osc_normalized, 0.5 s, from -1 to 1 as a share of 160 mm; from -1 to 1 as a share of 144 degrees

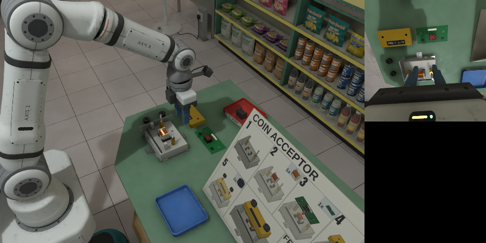R 533 15 126, 0 0 -100, -2 -100 0, 36. Base. Camera 195 -640 807, 33 64 -69, 87 -49 -4

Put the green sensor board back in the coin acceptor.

[0.427, -0.198, -0.321, 0.000, 0.000, 0.000, 0.35, 0.000, 0.000, 0.000]
